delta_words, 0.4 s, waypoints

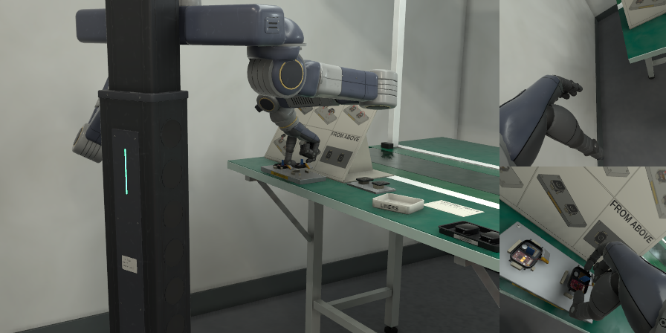R 150 373 1774, 0 100 0, 85 0 52, 24, tips 16 20 107, 17 72 108, 6 45 62, -10 43 56, -22 42 51. L -278 271 1998, 0 100 0, -58 0 -81, 96, tips 15 12 123, 21 -106 124, 4 -106 125, -13 -107 122, -28 -104 102. Base. Camera 411, 0 21 98, 100 0 0

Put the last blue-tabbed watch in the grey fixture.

R right 1 down 13 near 3 cw 1 close 15t500509497i502491496m500500500r500499500l501499501 L right 0 tipaway 0 B500500500
